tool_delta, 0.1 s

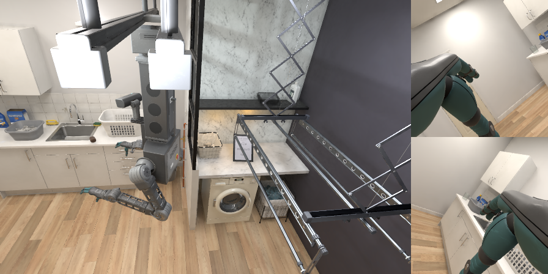R -682 1158 1589, -50 85 18, -80 -53 29, 96, tips 15 -13 123, 21 106 124, 4 106 125, -13 107 122. L -749 1216 1103, -65 75 13, 73 67 -15, 96, tips 15 12 123, 21 -106 124, 4 -106 125, -13 -107 122. Base. Camera 2506, 3 52 86, 100 -7 0

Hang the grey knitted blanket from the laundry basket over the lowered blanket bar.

R499501500500500500500t500500500i500500500m500500500r500499500 L502499500500500500500t500500500 B508478513
